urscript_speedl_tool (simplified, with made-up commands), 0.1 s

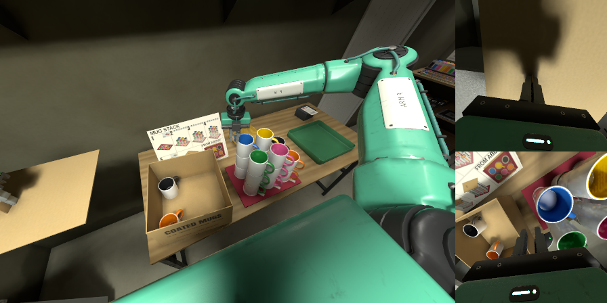R 30 458 488, -1 100 0, 100 1 7, 17. L -662 445 194, 0 100 -1, 92 0 40, 2. Base. Head -22 48. Camera 803, 0 75 67, 100 0 0

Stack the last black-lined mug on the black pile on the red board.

right: speedl(in_tool([-0.009, -0.101, 0.010, -0.03, -0.01, -0.77]), a=5)
right: rq_move(216)
left: speedl(in_tool([0.000, 0.000, 0.000, 0.00, 0.00, 0.00]), a=5)
left: rq_move(255)
set_base([0.000, 0.000, 0.00])
set_head([0.00, 0.00])
